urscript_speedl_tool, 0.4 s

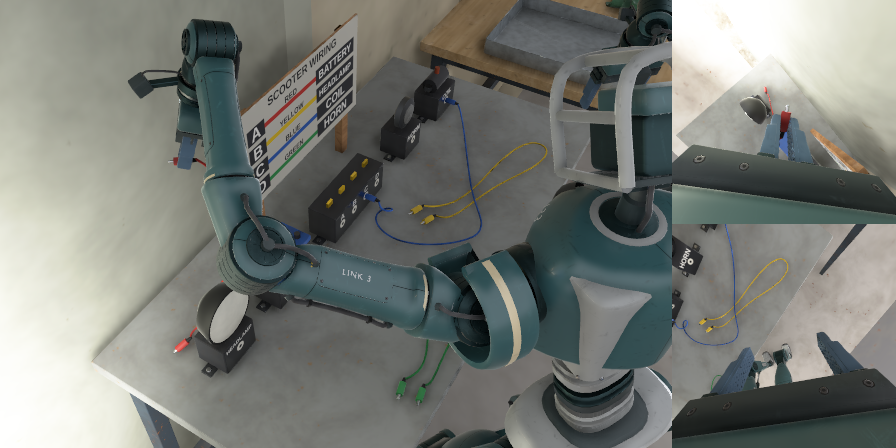R 525 813 1089, -5 98 21, 97 0 25, 88. L -238 714 807, -31 95 -3, -9 0 100, 11. Base. Camera 1133, 0 73 68, 100 0 0

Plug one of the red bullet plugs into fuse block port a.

speedl(in_tool([0.000, 0.000, 0.000, 0.00, 0.00, 0.00]), a=5) # right
rq_move(50) # right
speedl(in_tool([-0.117, -0.039, -0.103, -0.21, -0.01, 0.68]), a=5) # left
rq_move(254) # left
set_base([0.000, 0.000, 0.000])
